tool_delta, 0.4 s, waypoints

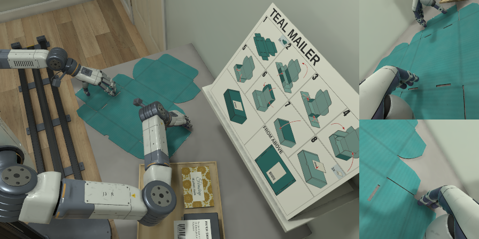R -26 1075 661, 1 99 -14, 69 9 72, 96, tips 15 -12 123, 21 95 127, 4 106 126, -13 107 122, -28 104 102. L -338 1070 846, 17 99 -2, -98 17 11, 96, tips 16 8 123, 21 -106 124, 4 -106 126, -13 -107 122, -28 -104 102. Base. Camera 1096, 0 83 55, 100 0 0

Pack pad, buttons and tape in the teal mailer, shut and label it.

R501499502501500499500t500500500i501497500m500500500 L539515491500500500500t499503500m500501500 B500500500
